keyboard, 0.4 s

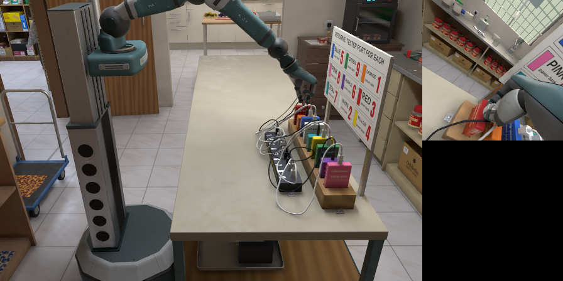R 363 488 1308, 3 100 3, 98 -2 -19, 2, tips 12 34 125, 17 55 126, 7 45 63. Base. Camera 639, -1 45 89, 100 1 0

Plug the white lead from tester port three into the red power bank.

> a1 f1 s2 k5 q6 x2 thumb 0 -1 1 middle 0 -1 1
